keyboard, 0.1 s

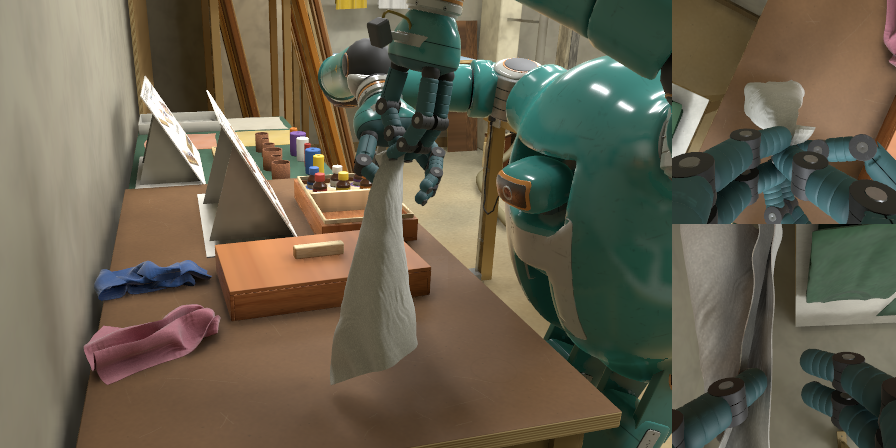R 87 228 749, 17 53 -83, 98 2 22, 20, tips 0 -19 145, 12 18 146, -12 18 147. L 73 170 719, -21 98 -5, -59 -8 80, 0, tips 0 2 145, 12 -4 146, -12 -5 147. Base. Camera 502, 0 34 94, 100 0 0

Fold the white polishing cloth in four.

R> d1 f1 s3
